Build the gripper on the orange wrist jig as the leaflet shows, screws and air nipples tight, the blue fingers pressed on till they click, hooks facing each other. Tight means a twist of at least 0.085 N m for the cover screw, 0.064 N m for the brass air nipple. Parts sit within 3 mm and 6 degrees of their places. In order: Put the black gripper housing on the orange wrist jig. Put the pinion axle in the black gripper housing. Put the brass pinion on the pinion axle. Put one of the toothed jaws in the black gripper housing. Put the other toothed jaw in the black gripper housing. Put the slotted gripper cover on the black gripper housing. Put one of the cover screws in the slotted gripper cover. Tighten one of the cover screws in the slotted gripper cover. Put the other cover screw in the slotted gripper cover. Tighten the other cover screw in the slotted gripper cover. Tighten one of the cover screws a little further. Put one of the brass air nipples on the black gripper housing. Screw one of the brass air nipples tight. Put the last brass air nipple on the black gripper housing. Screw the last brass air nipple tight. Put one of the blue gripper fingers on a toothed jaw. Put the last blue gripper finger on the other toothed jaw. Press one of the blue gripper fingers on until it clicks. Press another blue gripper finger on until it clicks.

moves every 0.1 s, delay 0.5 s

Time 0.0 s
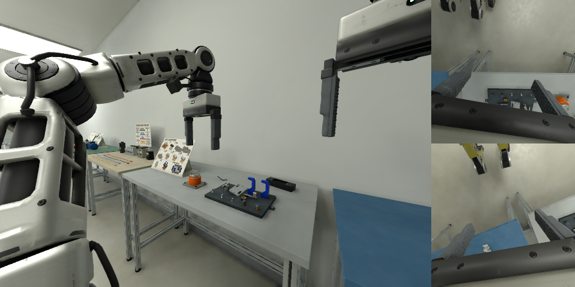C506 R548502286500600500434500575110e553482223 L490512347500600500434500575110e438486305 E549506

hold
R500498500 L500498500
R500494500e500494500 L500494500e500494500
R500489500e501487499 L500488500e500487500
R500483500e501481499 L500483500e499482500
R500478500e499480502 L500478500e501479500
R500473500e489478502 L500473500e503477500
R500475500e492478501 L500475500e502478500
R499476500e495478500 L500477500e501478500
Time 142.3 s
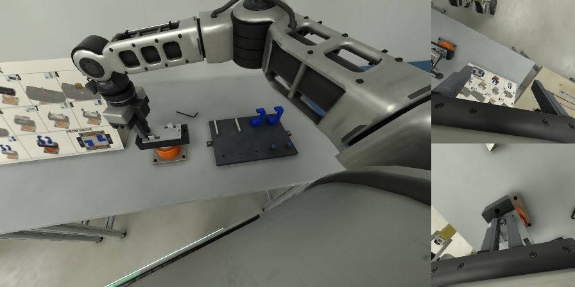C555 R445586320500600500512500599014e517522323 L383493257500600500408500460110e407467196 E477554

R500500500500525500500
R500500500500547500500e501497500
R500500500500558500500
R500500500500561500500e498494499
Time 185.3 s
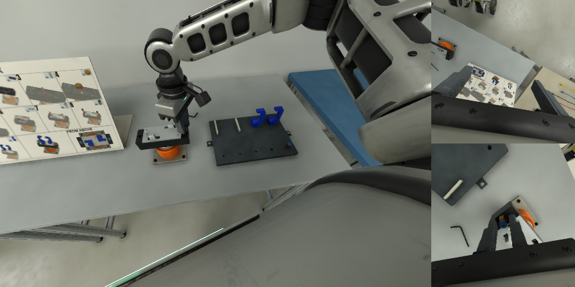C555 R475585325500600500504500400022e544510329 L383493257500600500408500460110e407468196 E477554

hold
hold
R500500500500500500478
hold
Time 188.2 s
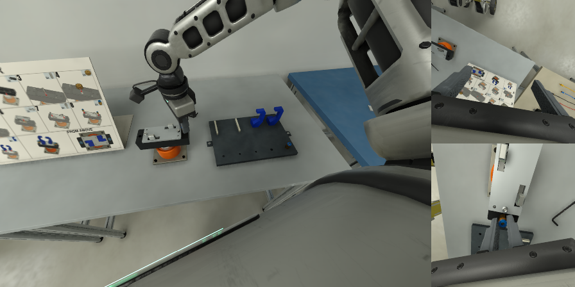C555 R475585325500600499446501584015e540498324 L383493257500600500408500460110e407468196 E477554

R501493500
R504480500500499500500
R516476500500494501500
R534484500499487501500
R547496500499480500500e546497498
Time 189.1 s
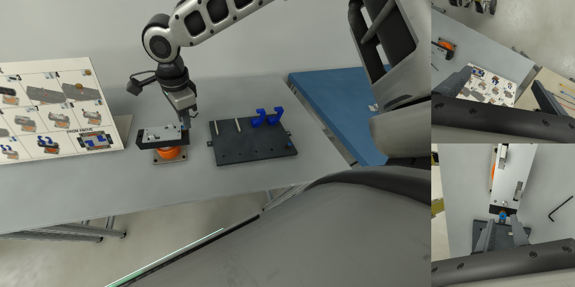C555 R480578325499600500441499581027e550495324 L382493257500600500408500460110e407468196 E477554

R551512500500470499500e556533488
R551512500500469499500e554530481
R551512500500469499500e552532475
R551512500500470499500
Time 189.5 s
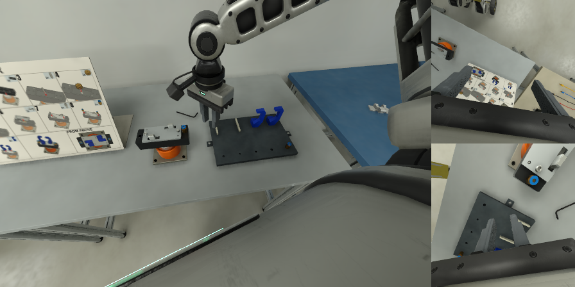C555 R504580325499600500412499548027e571499322 L382493257500600500408500460110e407468196 E477554

R551513499500470500500
R550512499500469500500
R550511500500469499500
R551514500500471499500
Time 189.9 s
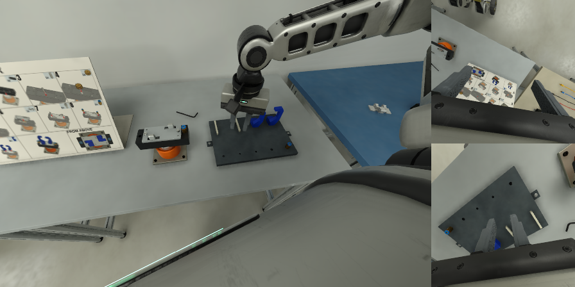C555 R526586326500600500400500505027e595512315 L383493257500600500408500460110e407468196 E477554

R550517500500474499500
R542519500500480499500
R528520500500488499500
R515516500
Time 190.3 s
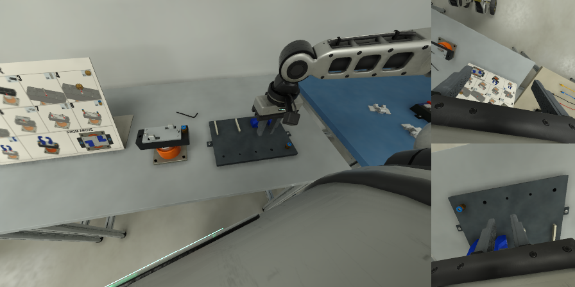C555 R545590326499600500406499467027e613524297 L382493257500600500408500460110e407468196 E477554

R506508500
hold
hold
hold
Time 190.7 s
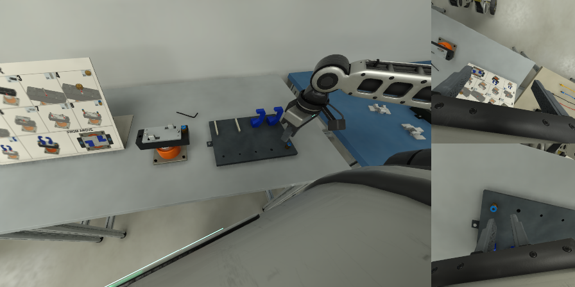C555 R565599326500600500423500437027e621532282 L383493257500600500408500460110e407468196 E477554

hold
hold
R499500501
hold
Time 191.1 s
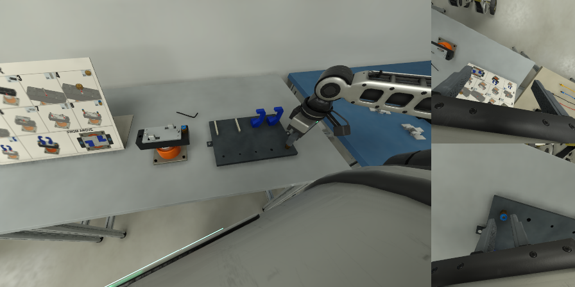C555 R566601326500600500423500436027e621532281 L383493257500600500408500460110e407468196 E477554

hold
R500500500
hold
R500501500
R500507499
R500514499
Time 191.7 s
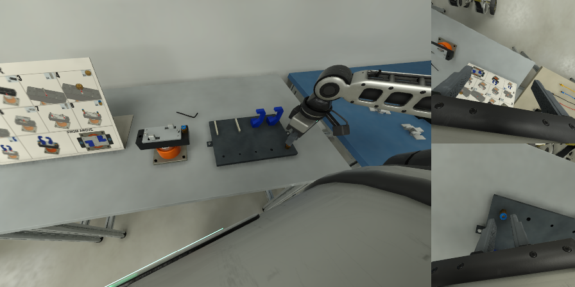C555 R566601326500600500423500436027e621532281 L383493257500600500408500460110e407468196 E477554

R500516499
R500514500
R500508500500499500500
hold
R500500500
hold
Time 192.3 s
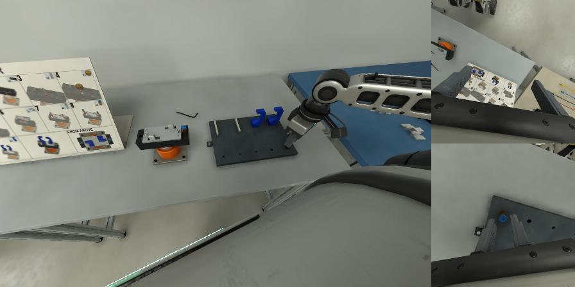C555 R566606326500600500423500436027e620531283 L383493257500600500408500460110e407468196 E477554

R500500500500500500473
hold
hold
hold
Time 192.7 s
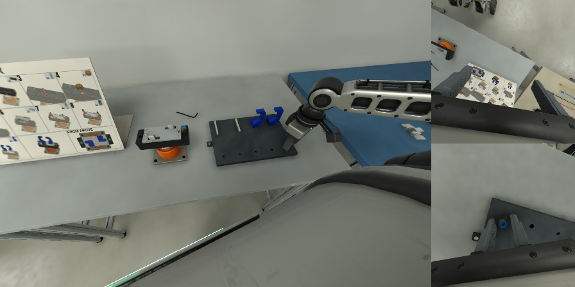C555 R566608326501600500424500435027e620531283 L383493257500600500408500460110e407468196 E477554

R500497500
R498486500500499500500
R493473500500496500500
R478466499500488500500
R463467499500478500500
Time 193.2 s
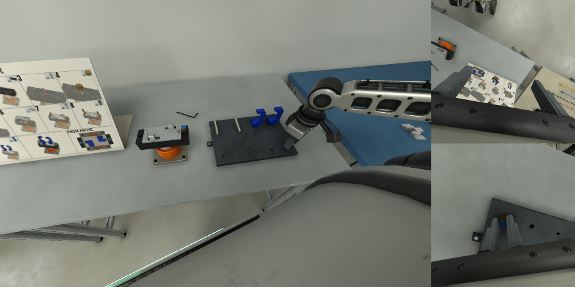C555 R566608326501600500424500435013e620531283 L383493257500600500408500460110e407468196 E477554

R453474499500467500500
R448481498499458500500
R445484498499453500500
R444486498500452501500
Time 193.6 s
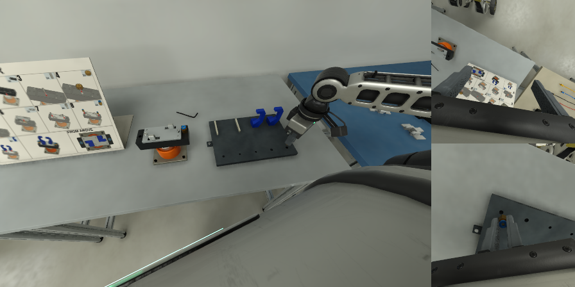C555 R562598325500600500429500430013e620531284 L383493257500600500408500460110e407468196 E477554

R444486498500452501500
R445486498500452501500
R445486498500452500500
R445487499500452500500
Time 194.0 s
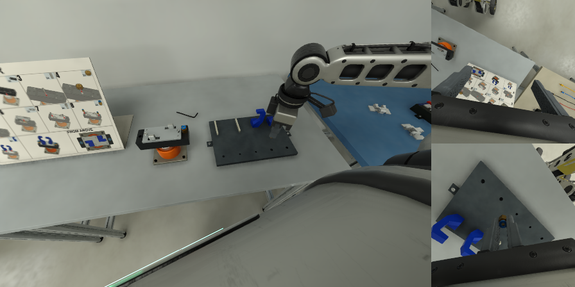C555 R541589324501600500479500402013e608522304 L383493257500600500408500460110e407468196 E477554

R445486499500452501500
R445486498500452501500
R445486498500451501500e446493513
R445486499500451501500e445492508
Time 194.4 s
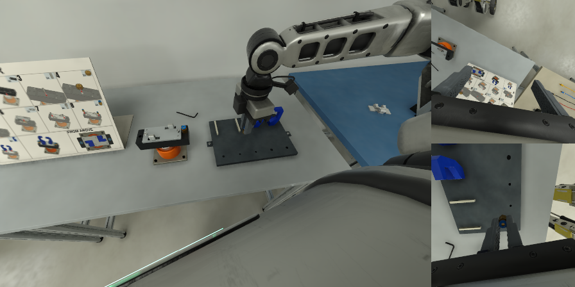C555 R514582323501600500556500417013e587515320 L383493257500600500408500460110e407468196 E477554

R445486499500452501500
R445486498500452501500
R445486498500451500500
R445486498501451500500e447500493
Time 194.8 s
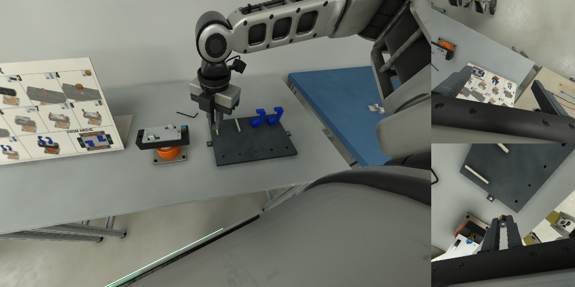C555 R493577322501600500594499466013e564512328 L383493257500600500408500460110e407468196 E477554

R444488499501452501500e448501489
R445494499500453501500e448504485
R452511499500459501500e453513485
R460526499500468501500e462520486
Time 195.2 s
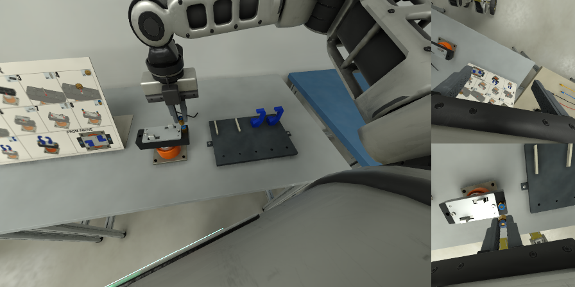C555 R470571321501600500593500536013e541511328 L383493257500600500408500460110e407468196 E477554

R475533500501480501500e476520491
R489532501501490501500e488516496
R498520502501496501500e497509500
Re500503501
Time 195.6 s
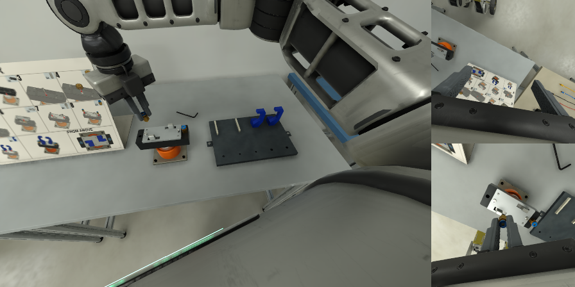C555 R447569320500600500551500586013e519513322 L383493257500600500408500460110e407468196 E477554

R501500501500500500500
hold
R500501500500499500500
R500503500500491500500
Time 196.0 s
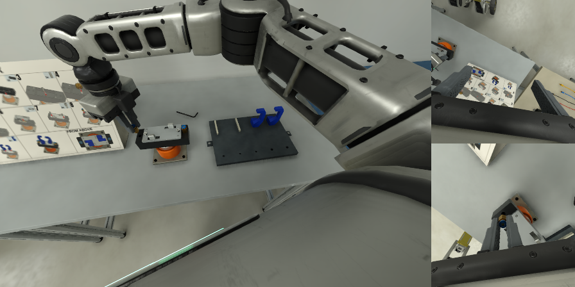C555 R440581320500600500533500594013e512519320 L383493257500600500408500460110e407467196 E477554

R501506499500483500500
R501508499500487500500
R500508500
R500505500
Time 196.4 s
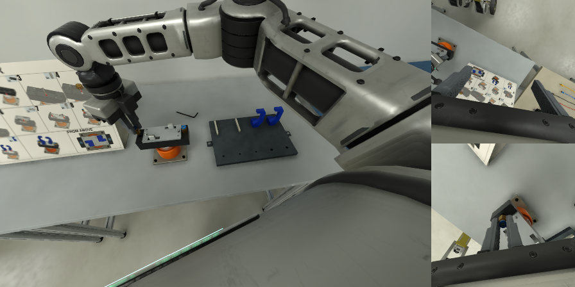C555 R440581320500600500532500595013e512520320 L383493257500600500408500460110e407468196 E477554

R500502500
hold
hold
R500502500500525500500
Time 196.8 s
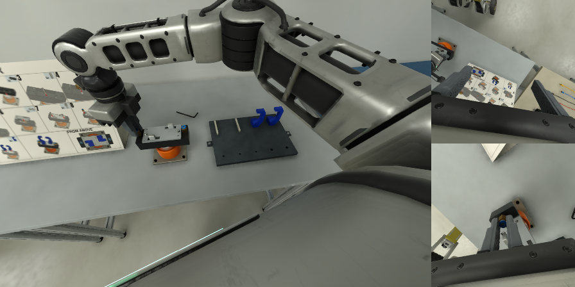C555 R440584319500600500516500599013e512522320 L383493257500600500408500460110e407468196 E477554

R500502500500550500500e498496499
R500502501500560500500
R500502501500561500500
R500502501500562500500
R500501501500562500500e498495499
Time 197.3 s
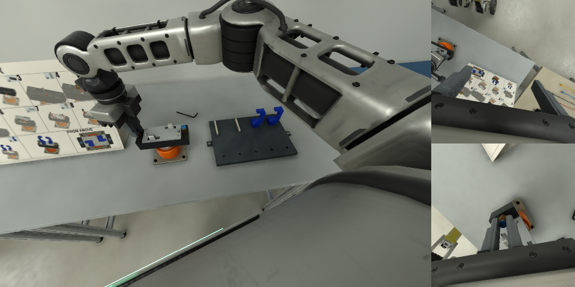C555 R440584320500600500529500596013e512522320 L383493257500600500408500460110e407468196 E477554

R500501501500562500500
R500501501500562500500
R500501501500561500500e499496499
R500501500500561500500
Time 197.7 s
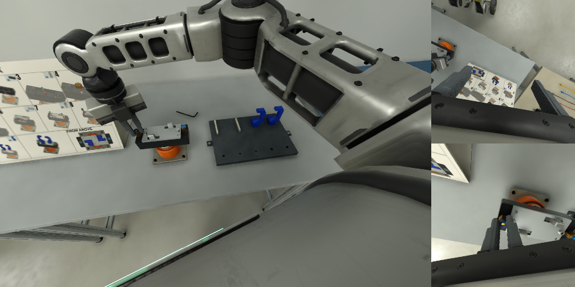C555 R440584320500600500592500539013e512521320 L383492257500600500408500460110e407467196 E477554

R500501500500561500500
R500501500500561500500e500496499
R500501500500561500500
R500501500500561500500e499493498
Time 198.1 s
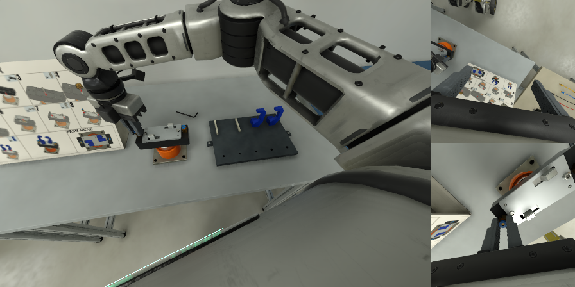C555 R440584320500600500588500452013e512519319 L383493257500600500408500460110e407468196 E477554

R500501500500561500500
R500501500500561500500e499493498
R500501500500561500500
R500501500500561500500
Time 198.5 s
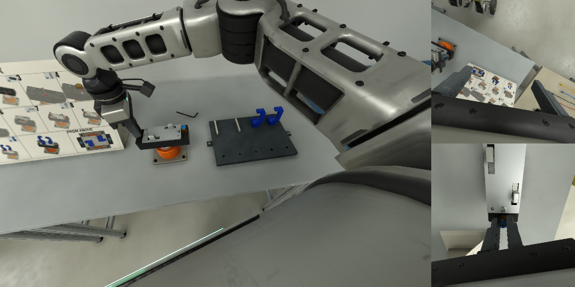C555 R440584320500600500506500400013e511518319 L383493257500600500408500460110e407468196 E477554

R500501500500561500500e500494498
R500501500500561500500
R500501500500561500500e498492497
R500500500500561500500
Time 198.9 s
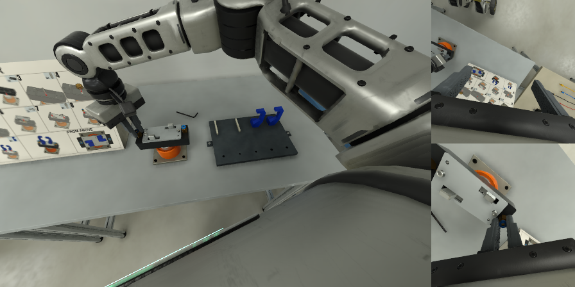C555 R440585320500600500434500425013e511515318 L383493257500600500408500460110e407468196 E477554

R500500500500560500500e498490496
R500500500500560500500
R500500500500561500500
R500500500500557500500e496491495
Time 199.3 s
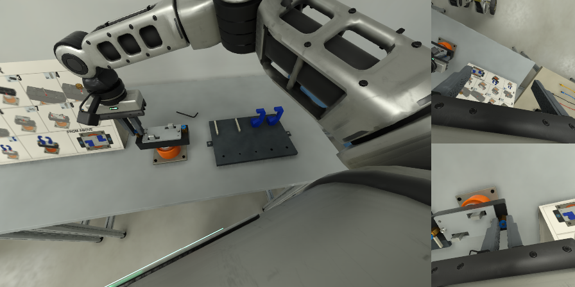C555 R440584320500600500400500505013e510512317 L383493257500600500408500460110e407468196 E477554

R500500500500536500500
R500500500500514500500
hold
hold
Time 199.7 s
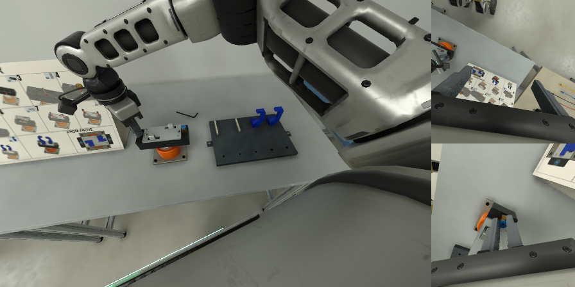C555 R440584319500600500441500581013e510509316 L383493257500600500408500460110e407468196 E477554

hold
hold
hold
hold
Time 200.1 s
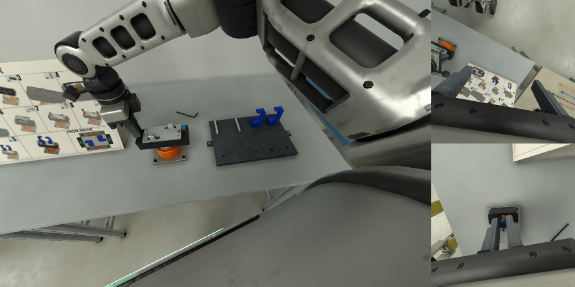C555 R440584319500600500470500595013e509507315 L383493257500600500408500460110e407468196 E477554

hold
R500501500500500500510
R500501500500500500509
hold
R500500500
R500500500500487500500
R500500500500464500500
R500500500500447500500
R500500500500441500500e502507503
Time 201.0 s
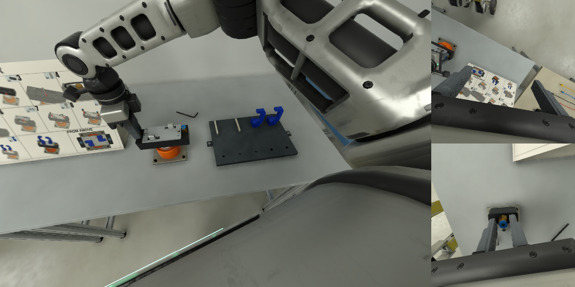C555 R440585319500600500470500595022e509507315 L383493257500600500408500460110e407468196 E477554

R500500500500441500500
R500500500500441500500
R500500500500440500500e502507503
R500500500500440500500
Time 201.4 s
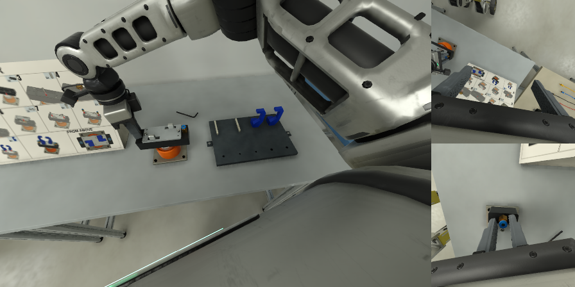C555 R440585319500600500440500580022e510510316 L383493257500600500408500460110e407468196 E477554

R500500500500441500500e501505502
R500500500500441500500
R500500500500440500500
R500501500500440500500e500505501
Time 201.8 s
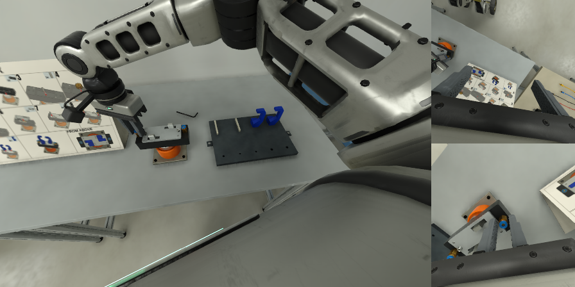C555 R440584319500600500400500494022e511513317 L383493257500600500408500460110e407467196 E477554

R500500500500441500500
R500500500500441500500
R500500500500441500500e500504501
R500500500500441500500
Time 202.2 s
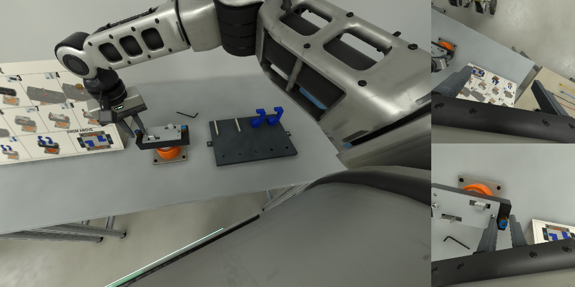C555 R441585319500600500441500420022e511516319 L383493257500600500408500460110e407468196 E477554

R500499500500440500500
R500500500500440500500e501504501
R500501501500441500500
R500500500500441500500
